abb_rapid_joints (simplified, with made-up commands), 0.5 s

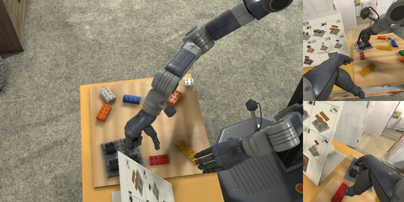R joints 13 50 -55 73 30 -60 52, 627 15 74, 2 43 -90, 100 -3 1, 60, tips 15 -3 124, 15 100 125, 7 44 74, -10 40 66, -22 39 59. L joints -56 24 68 125 8 -101 -3, 430 121 119, 0 -43 -90, -100 -1 0, 96, tips 15 12 123, 21 -106 124, 4 -106 125, -13 -107 122, -28 -104 102. Torso joints 491. Base. Camera 799 536 1103, -21 -55 -81, -93 37 0
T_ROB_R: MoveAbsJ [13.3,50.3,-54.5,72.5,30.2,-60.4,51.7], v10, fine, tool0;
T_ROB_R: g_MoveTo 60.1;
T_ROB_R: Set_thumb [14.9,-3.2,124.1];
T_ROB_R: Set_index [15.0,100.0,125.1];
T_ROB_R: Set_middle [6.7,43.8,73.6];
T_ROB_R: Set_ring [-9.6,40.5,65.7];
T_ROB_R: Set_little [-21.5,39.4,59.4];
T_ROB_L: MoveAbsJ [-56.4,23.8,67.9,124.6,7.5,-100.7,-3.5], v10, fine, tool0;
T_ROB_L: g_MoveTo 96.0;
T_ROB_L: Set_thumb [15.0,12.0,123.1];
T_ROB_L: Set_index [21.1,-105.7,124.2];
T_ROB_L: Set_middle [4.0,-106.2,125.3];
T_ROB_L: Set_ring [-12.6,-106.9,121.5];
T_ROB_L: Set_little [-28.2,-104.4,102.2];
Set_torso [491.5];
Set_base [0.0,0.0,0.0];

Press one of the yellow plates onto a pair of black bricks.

T_ROB_R: MoveAbsJ [21.0,41.4,-64.8,92.6,29.5,-67.8,45.1], v300, fine, tool0;
T_ROB_R: g_MoveTo 30.9;
T_ROB_R: Set_thumb [15.9,15.6,107.7];
T_ROB_R: Set_index [16.1,76.7,107.7];
T_ROB_R: Set_middle [6.7,43.7,73.4];
T_ROB_R: Set_ring [-9.6,40.5,65.5];
T_ROB_R: Set_little [-21.4,39.5,59.5];
T_ROB_L: MoveAbsJ [-56.4,23.8,67.9,124.5,7.5,-100.7,-3.5], v10, fine, tool0;
Set_base [0.1,0.0,0.0];
